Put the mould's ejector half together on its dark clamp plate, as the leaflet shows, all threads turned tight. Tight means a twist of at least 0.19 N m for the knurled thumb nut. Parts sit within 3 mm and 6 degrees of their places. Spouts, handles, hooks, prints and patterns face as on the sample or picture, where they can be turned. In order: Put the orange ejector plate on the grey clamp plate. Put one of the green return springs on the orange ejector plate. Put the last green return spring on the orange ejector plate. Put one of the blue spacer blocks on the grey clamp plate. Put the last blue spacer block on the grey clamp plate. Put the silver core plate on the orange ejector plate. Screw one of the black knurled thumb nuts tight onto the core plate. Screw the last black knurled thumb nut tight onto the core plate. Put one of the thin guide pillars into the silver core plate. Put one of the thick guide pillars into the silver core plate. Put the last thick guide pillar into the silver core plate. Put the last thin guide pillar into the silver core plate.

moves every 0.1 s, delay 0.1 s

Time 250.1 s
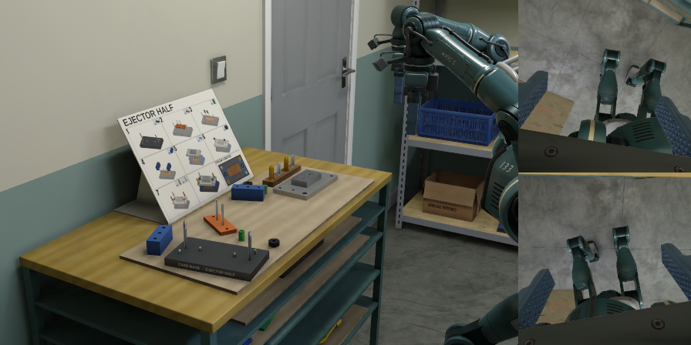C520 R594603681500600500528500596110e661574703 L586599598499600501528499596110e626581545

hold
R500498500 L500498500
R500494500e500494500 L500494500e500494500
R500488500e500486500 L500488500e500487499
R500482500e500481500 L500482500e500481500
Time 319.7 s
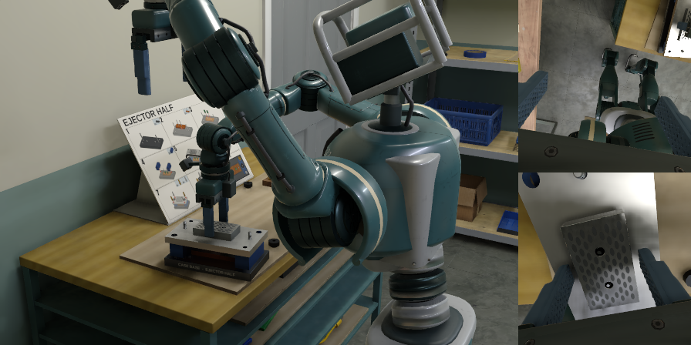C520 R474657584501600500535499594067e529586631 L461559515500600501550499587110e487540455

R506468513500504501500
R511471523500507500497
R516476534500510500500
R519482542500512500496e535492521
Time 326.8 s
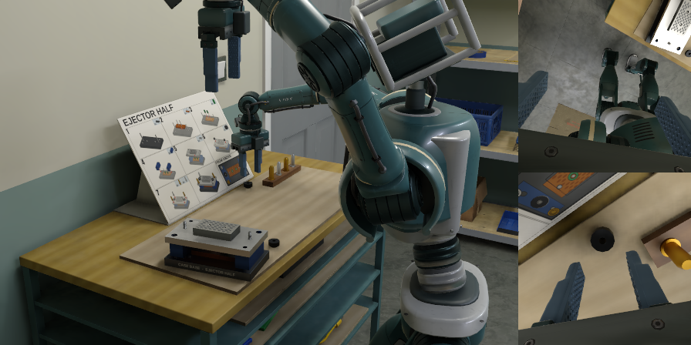C520 R491667702501600500577500564044e563598687 L484558522499600501526499596110e525540470

R499504502500500500497
R497508505500499500495
R495514506
R495518506
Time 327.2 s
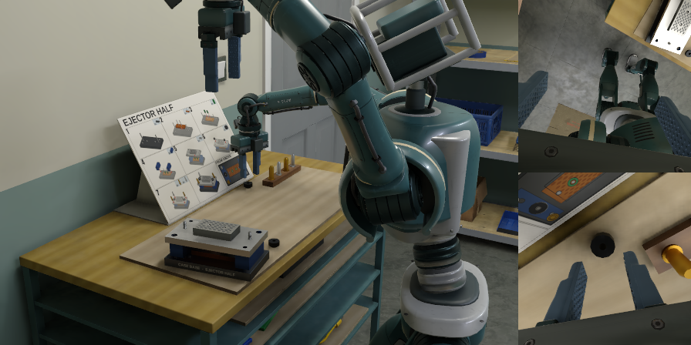C520 R490669704501600500576500565039e562599686 L485558522499600501526499596110e525540470

R497518504e493503497
R499516502
R499511501
R500508500
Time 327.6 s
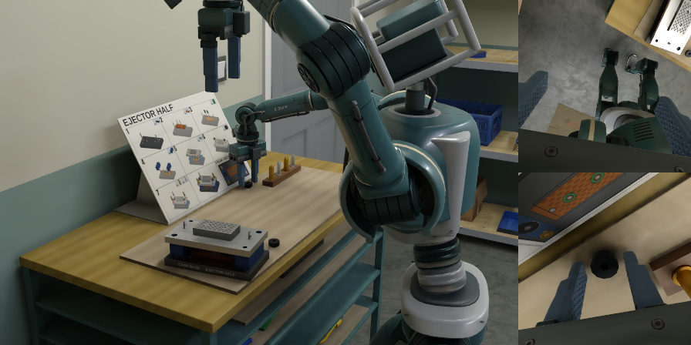C520 R489677705501600500576500565039e558601685 L484558522499600501526499596110e525540470

R500504500
hold
hold
R500500500501500500484
hold
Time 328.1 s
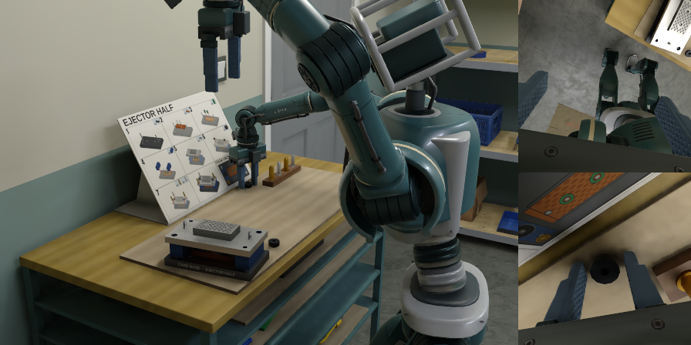C520 R489678705501600500576500565039e558602685 L484558522499600501526499596110e525540470

R500500500500500500500
hold
hold
R500500500500500500495
hold
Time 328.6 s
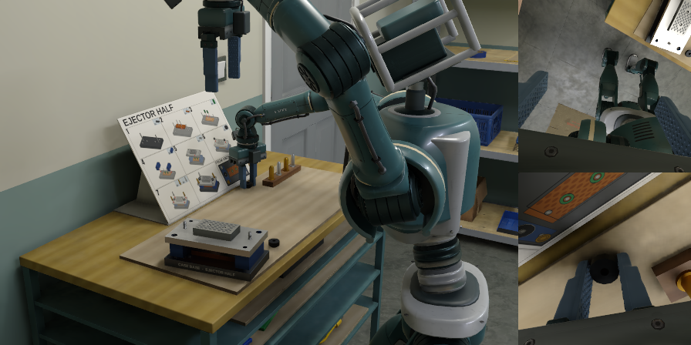C520 R489678705501600500576499565027e558602685 L484558522499600501526499596110e525540470

hold
R500492499
R499484496500499500500
R496474488500496500500
R494467479500494500500
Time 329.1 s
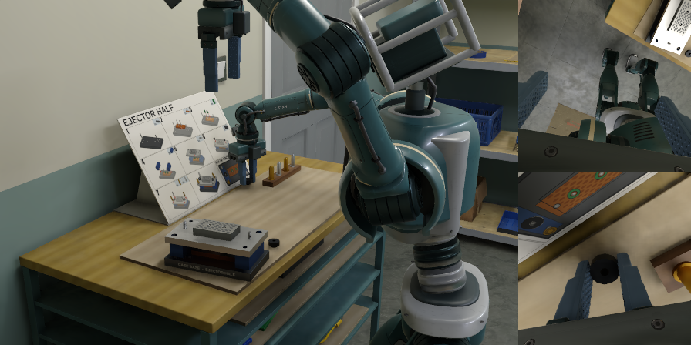C520 R489674704501600500575499566027e559600685 L484558522499600501526499596110e525540470

R491466470500491500500
R488471462500489500500
R486477456500489500500
R486481453500490499500
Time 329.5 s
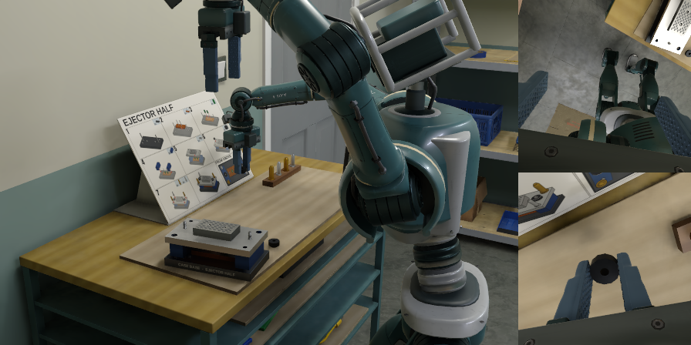C520 R484659687500600501564499577027e558594684 L484558522499600501526499596110e525540470

R486485452500490500500e484488492
R485487451500490500500
R485489450499491500500
R485491450499491500500
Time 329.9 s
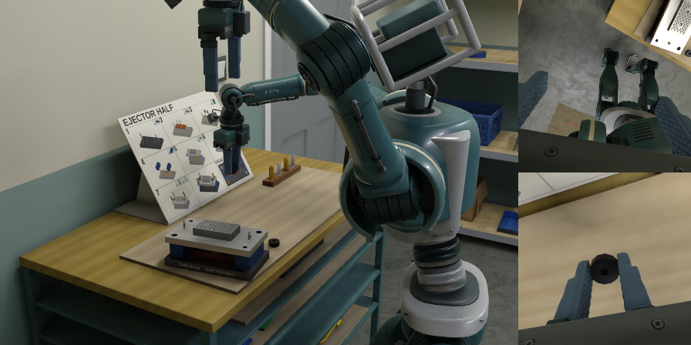C520 R478654669501600501553499585027e553590681 L485558522499600501526500596110e525540470

R485493451500492500500
R485493450500492500500
R485494449500492500500e474492480
R484495449499492500500e473493477
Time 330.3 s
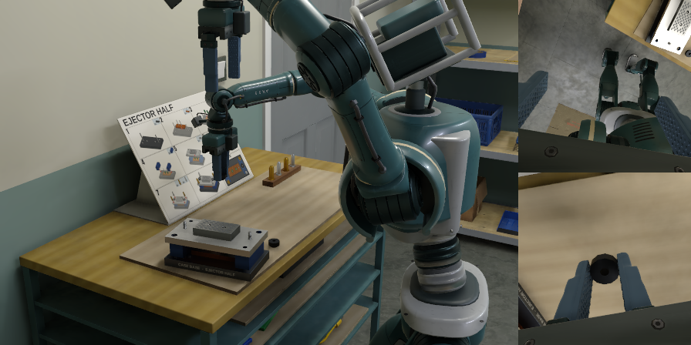C520 R472651647501600501542499591027e542588675 L484558522499600501526500596110e525540470

R484496450499491500500e473495475
R485497450500491500500
R485497450500491500500
R485498450500491501500
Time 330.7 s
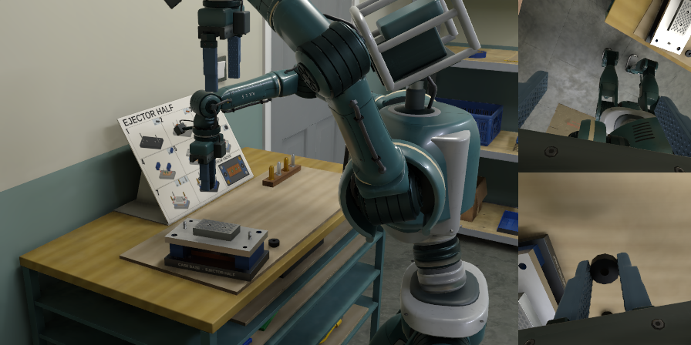C520 R465649625501600501530499595027e530586664 L484558522499600501526500596110e525540470

R485499451500490501500
R486500452500489500500
R487501456499489500500
R489502462500490500500
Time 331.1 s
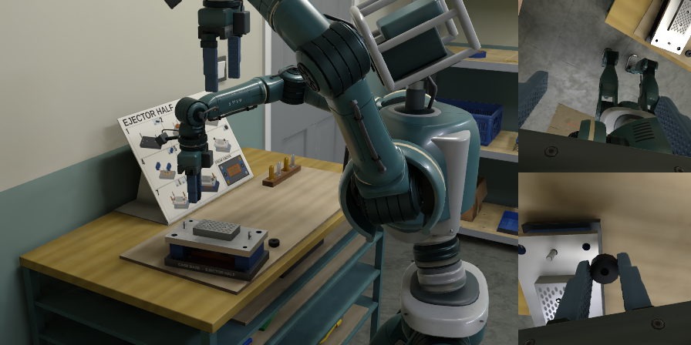C520 R459649604501600501515499599027e520586650 L484558522499600501526500596110e525540470

R491503471500491501500
R493505478500493501500
R495506486500496500500
R497506492500498500500
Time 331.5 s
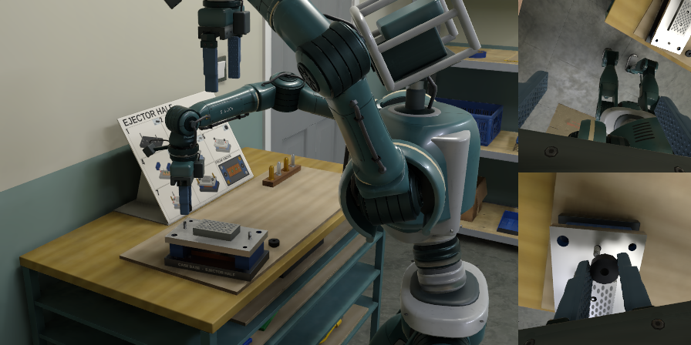C520 R455651592500600501503499600027e514588639 L484558522499600501526500596110e525540470

hold
R500501500
hold
hold
hold
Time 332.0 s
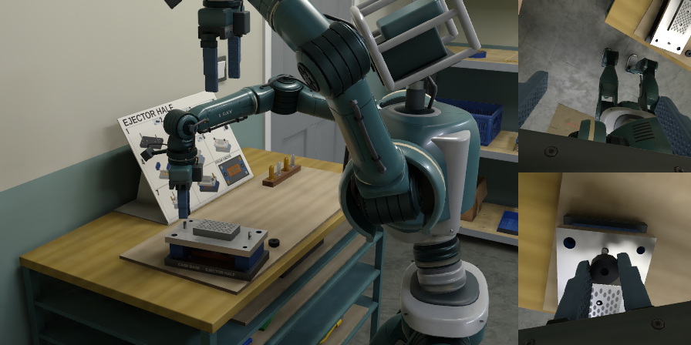C520 R455652591500600501502499600027e513590637 L484558522499600501526499596110e525540470

R500501500
R500503500
R500505500
R500505500
R500505500
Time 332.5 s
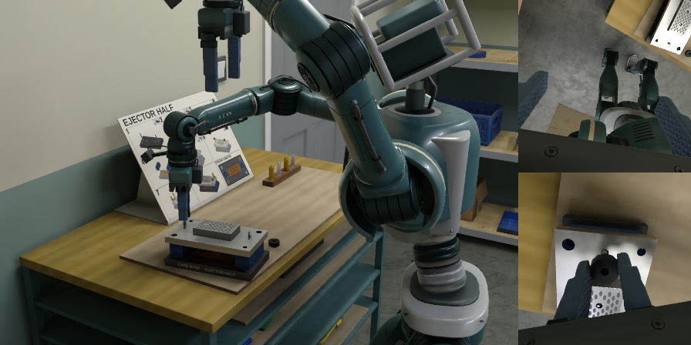C520 R455654591500600501502499600027e513590637 L484558522499600501526499596110e525540470

R500505500e500498499
R500505500
R500504500
R500505500
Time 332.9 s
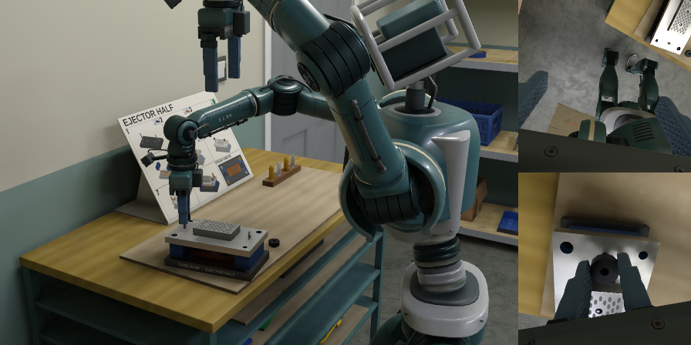C520 R455656591500600501502499600027e513590636 L484558522499600501526499596110e525540470

R500505500
R500505500
R500504500
R500504500
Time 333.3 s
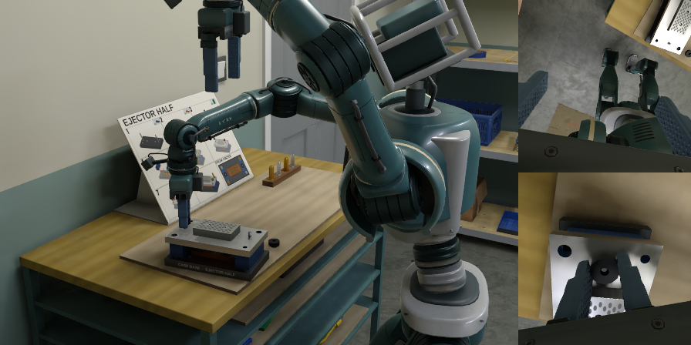C520 R455658591500600501502499600027e513591636 L484558522499600501526499596110e525540470

R500504500
R500504500
hold
R500500500
hold
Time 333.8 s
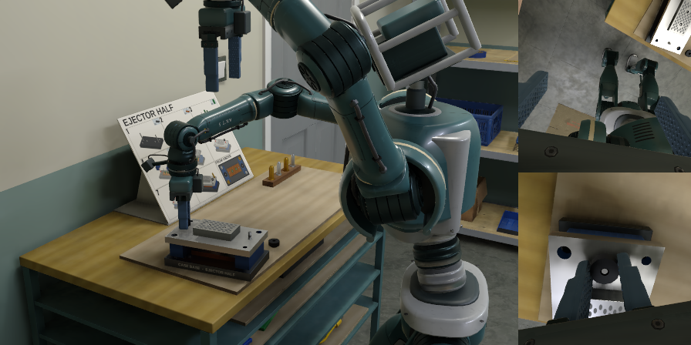C520 R455659591500600501502499600027e513592636 L485558522499600501526499596110e525540470

hold
hold
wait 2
R500500500500512500500
R500501500500526500500
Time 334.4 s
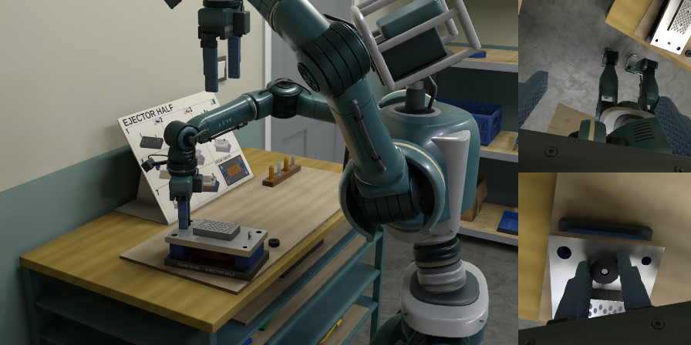C520 R455659591500600501504499600027e513592636 L484558522499600501526499596110e525540470

R500501500500539500500
R500501500499548501500
R500501500499553501500
R500501500499554501500
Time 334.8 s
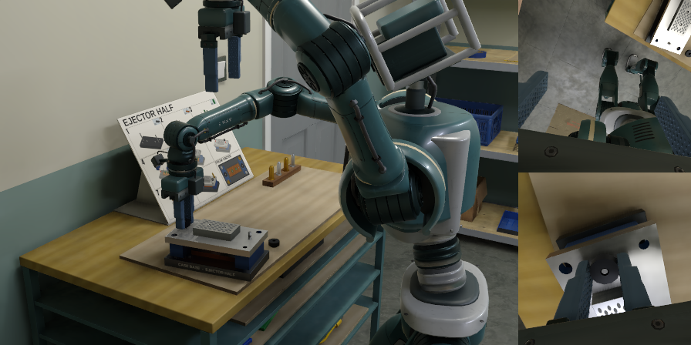C520 R455659591500600501553499585027e513591636 L484558522499600501526499596110e525540470

R500501500499554501500e501491498
R500501500499554501500
R500501500499554501500
R500501500499554501500
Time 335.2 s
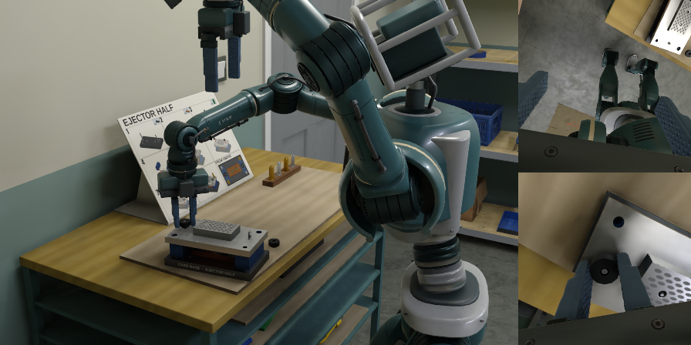C520 R455659591500600501598500521027e513588635 L484558522499600501526499596110e525540470

R500501500500554501500
R500501500500554501500
R500501500500553501500
R500501500500553501500
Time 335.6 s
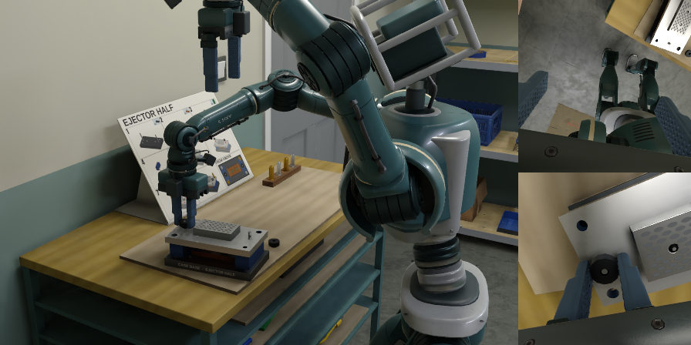C520 R455659591500600501577501436027e513586634 L484558522499600501526499596110e525540470

R500501500500554501500e501490495
R500501500500554501500
R500501500500554501500
R500501500500554501500
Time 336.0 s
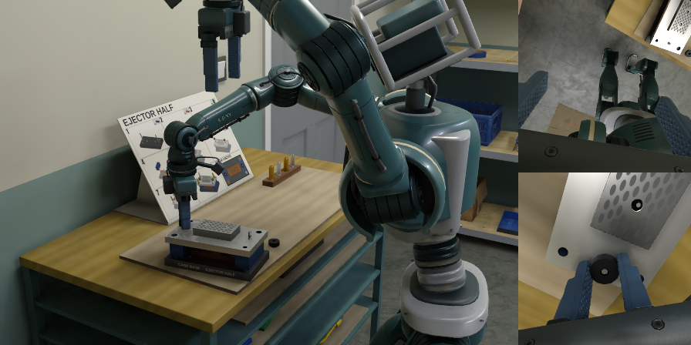C520 R455659591500600501517501402027e513583632 L485558522499600501526499596110e525540470

R500501500500554501500
R500501500500553500500
R500501499500554500500e501491491
R500501499500554501500e501494495
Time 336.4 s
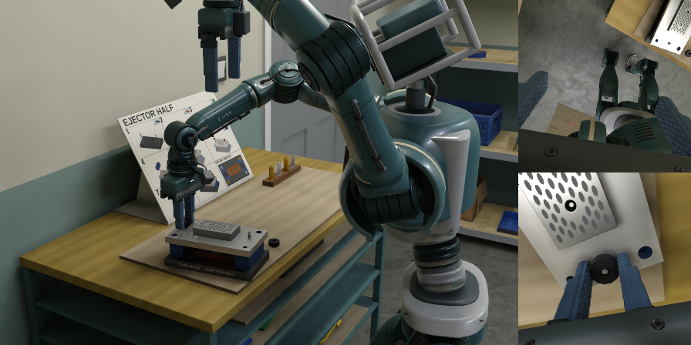C520 R455659591500600501441501419027e514580630 L485558522499600501526499596110e525540470

R500501500500554501500
R500501500499554501500e501498500
R500501500499554501500e500502503
R500501499499552501500
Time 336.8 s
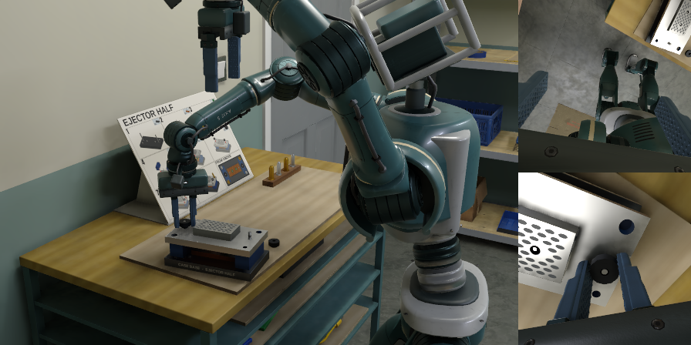C520 R455659591500600502401501487027e514578628 L484558522499600501526499596110e525540470

R500501499500543501500
R500501499500532500500
R500501499500518500500
hold
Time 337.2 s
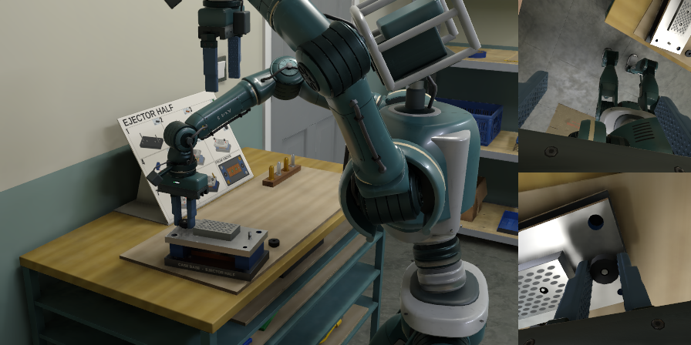C520 R455659591501600501413500549027e514577627 L485558522499600501526499596110e525540470

hold
R500500500500500500500
hold
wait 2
R500500499500499500510
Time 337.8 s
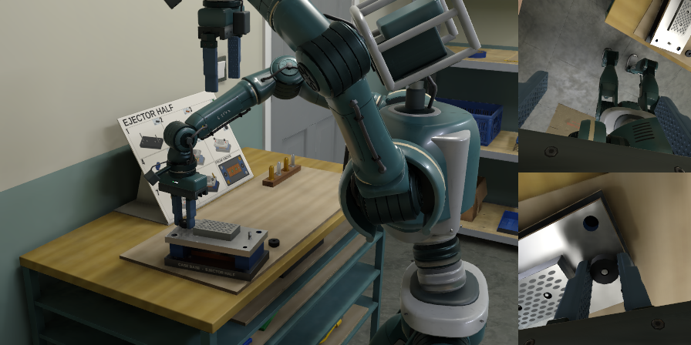C520 R455659591501600501416500554027e514577627 L484558522499600501526499596110e525540470

R500501499500497500508
R500501500500487500500
R500500501500476500500
R500500501500462500500
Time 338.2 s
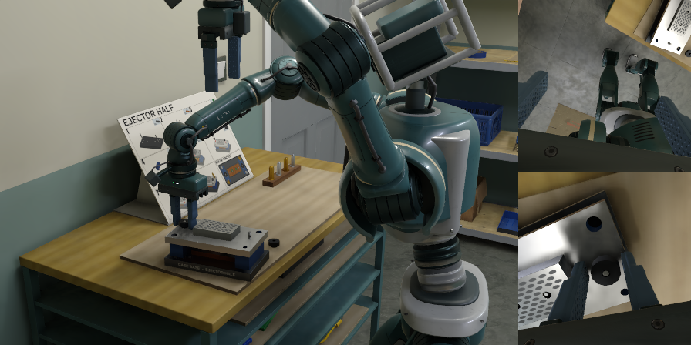C520 R455659591501600501412500547035e514578627 L484558522499600501526499596110e525540470

R500500500500452500500
R500500499500448500500
R500500500500447500500
R500500501500447500500
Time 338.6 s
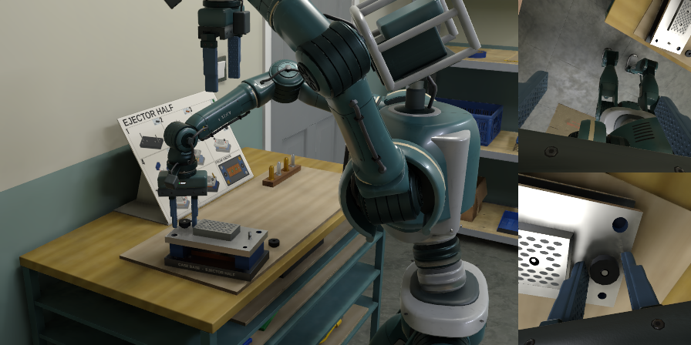C520 R455659591500600501401500483035e514580630 L484558522499600501526499596110e525540470

R500500500501446500500
R500500500501447500500
R500500500500447500500
R500500500500447499500
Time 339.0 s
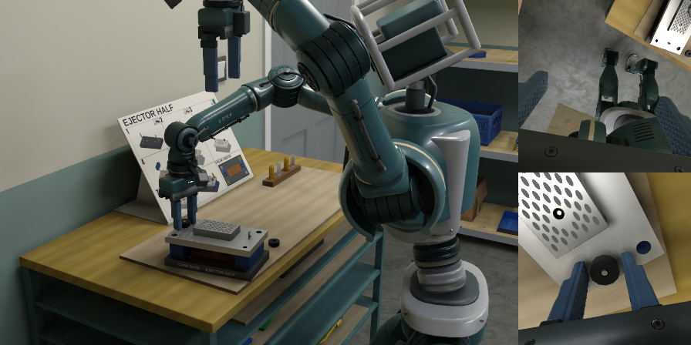C520 R455659591500600502443501418035e513584633 L484558522499600501526499596110e525540470

R500500500501446500500
R499500500501446500500e500504502
R500500500500446500500
R500500500500447499500
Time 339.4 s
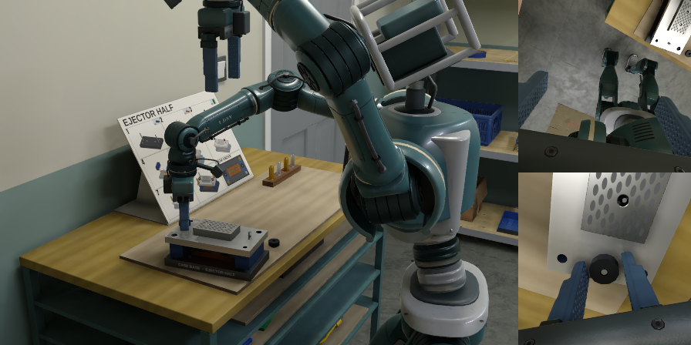C520 R455659591499600502520502402035e513587634 L484558522499600501526499596110e525540470

R500500501500447500500
R500501500500447500500
R500500500501447500500
R500500500501447500500
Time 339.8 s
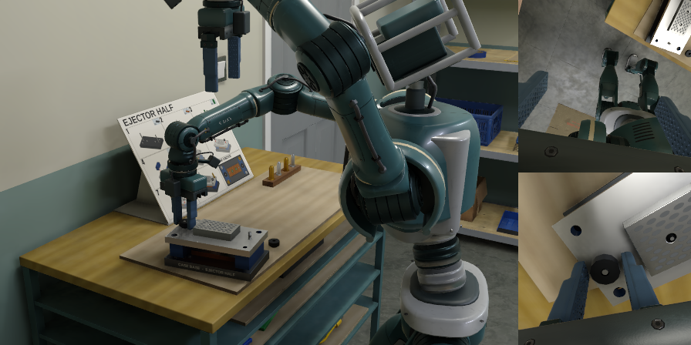C520 R455659591499600501584501446035e513590636 L484558522499600501526499596110e525540470

R500500500500447499500e500503501
R500500500500446499500
R500500500500446500500
R500500500501446500500
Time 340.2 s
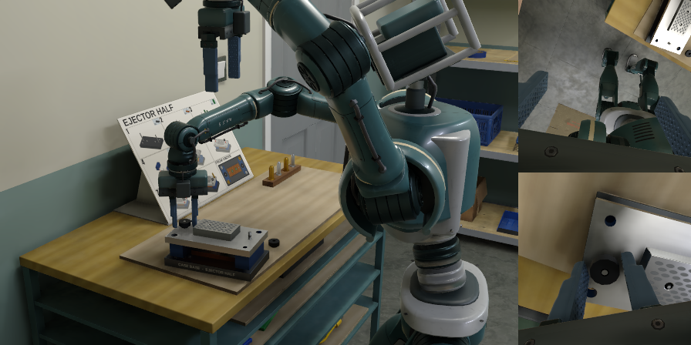C520 R455659591500600501597500522035e513591636 L484558522499600501526499596110e525540470

R500500500501446500500
R500500500500447499500
R500500500500449499500
R500500500500457500500
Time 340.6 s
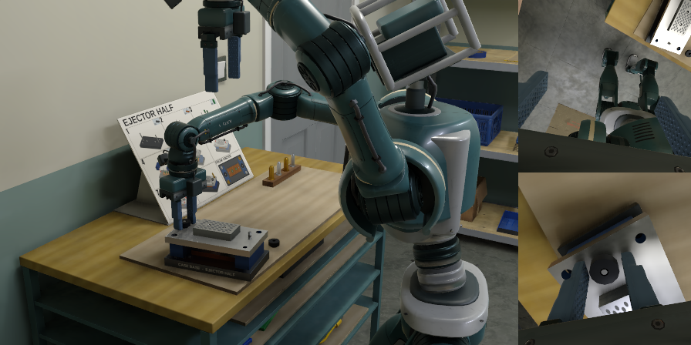C520 R455659591500600500544500590035e513594637 L484558522499600501526499596110e525540470

R500501500500467500489
R500500500500482500500
R500500500500497500500
R500500500500512500500e500494498
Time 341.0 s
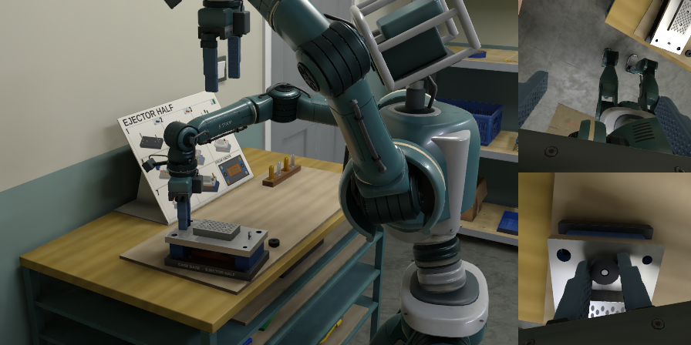C520 R455659591500600500505500600027e513595637 L484558522499600501526499596110e525540470

R500500500500525500500
R500500500500539500495
R500500500500549500500
R500500500500554500500
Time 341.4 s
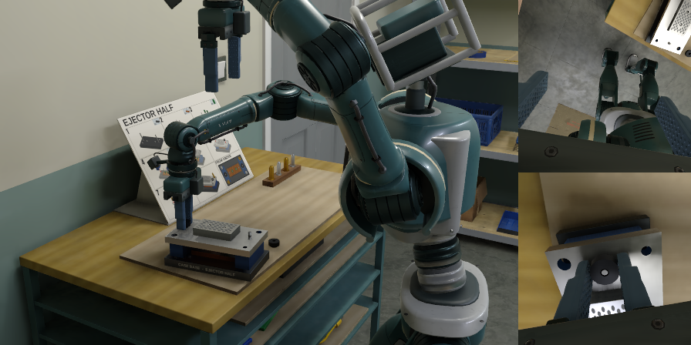C520 R455659591500600500539500592027e513593637 L484558522499600501526499596110e525540470

R500500500500555500500
R500500500500555501500
R500500500500555501500
R500500500500555501500
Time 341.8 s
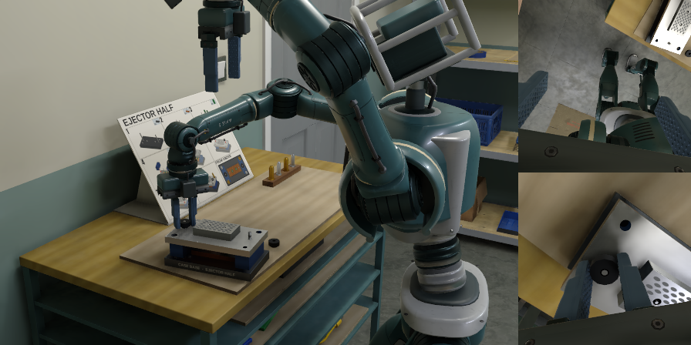C520 R455659591500600501594500535027e513592636 L484558522499600501526499596110e525540470

R500500500500554501500
R500500500500555501500e501492498
R500500500500555501500
R500500500500555501500
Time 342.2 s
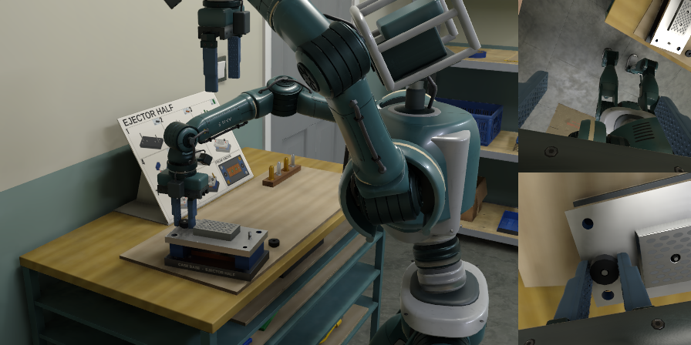C520 R455659591500600501589500455027e513590636 L484558522499600501526499596110e525540470

R500500500500555501500
R500500500500555501500
R500500500500554501500
R500500500500554501500e501490495
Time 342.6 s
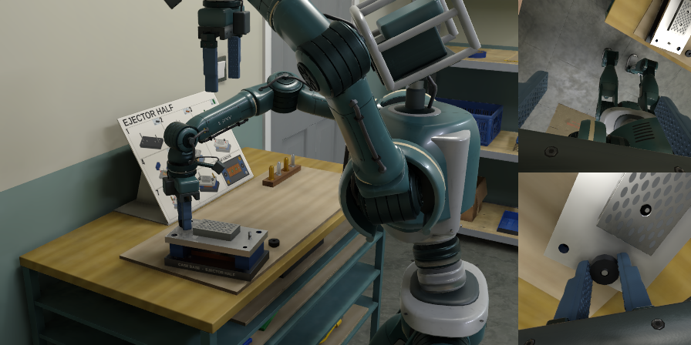C520 R455659591500600501528501404027e513588635 L484558522499600501526499596110e525540470

R500500500500555501500
R500500500500555501500
R500500500500555500500
R500500500500555500500
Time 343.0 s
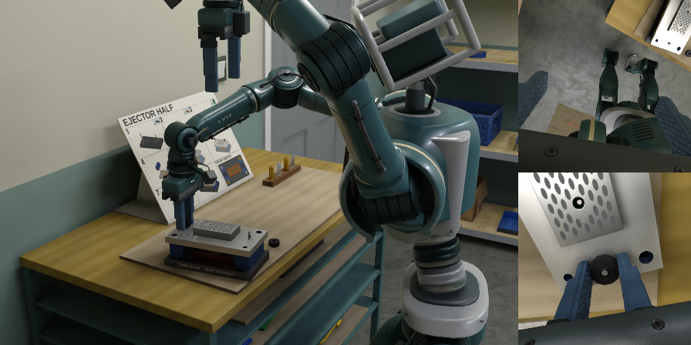C520 R455659591500600501450501414027e513584633 L484558522500600501526499596110e525540470

R500500500500555501500
R500500500500555501500
R500500500500555501500
R500500500499555501500
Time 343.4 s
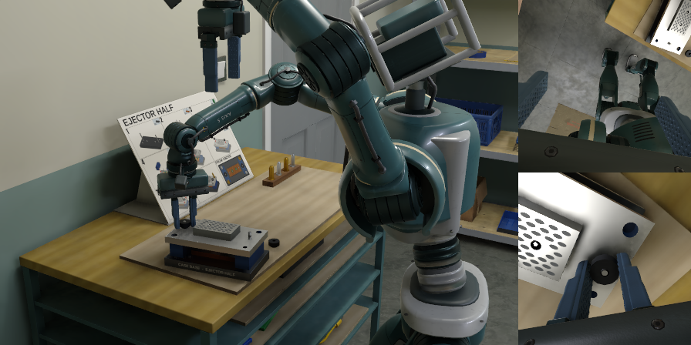C520 R455659591501600502402501478027e514581630 L484558522500600501526499596110e525540470

R500500500500553501500e502489493
R500500500500544501500
R500500499500533501500
R500500500500519500500
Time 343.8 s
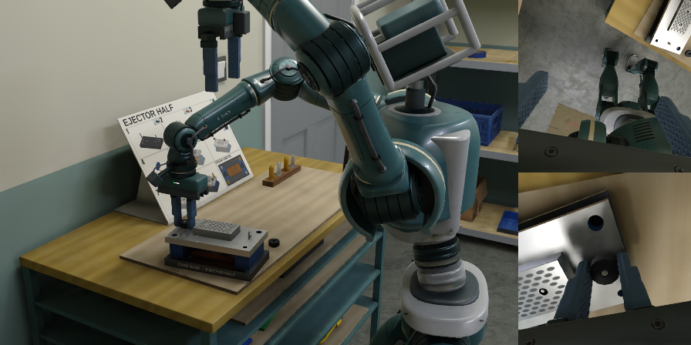C520 R455659591501600501414500551027e514578628 L484558522499600501526499596110e525540470

hold
hold
R500500499500499500510
R500500499500497500508
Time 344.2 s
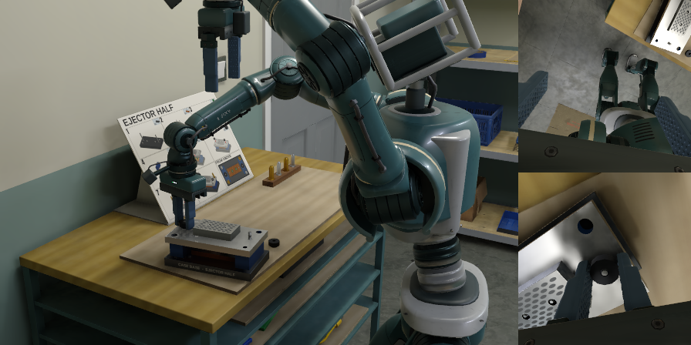C520 R455659591501600501424500565027e514577627 L484558522499600501526499596110e525540470

R500500500500487500500
R500500501500475500500
R500500500500462500500
R500500500501451500500
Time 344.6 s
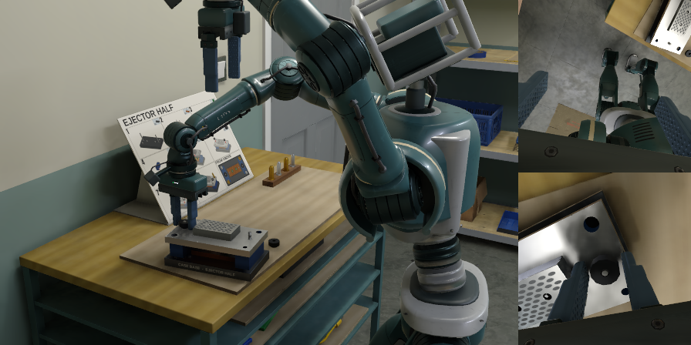C520 R455659591501600501413500549035e514578628 L484558522499600501526499596110e525540470

R500500500501446500500
R500500500500446500500
R500500501500446500500
R500500501500445500500
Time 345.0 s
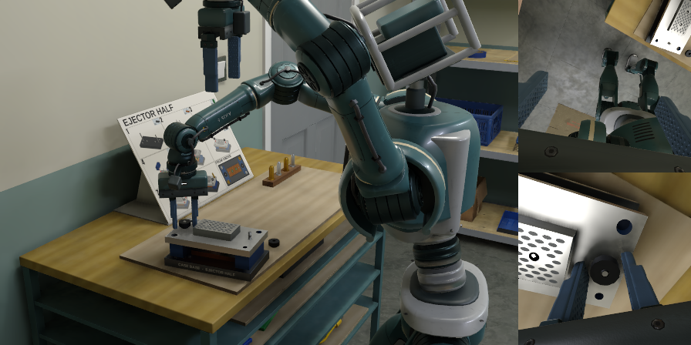C520 R455659591500600501406500465035e513582631 L484558522499600501526499596110e525540470

R500500500501445500500
R500500500501445500500
R500500500500445499500
R500500500500446499500e500504502
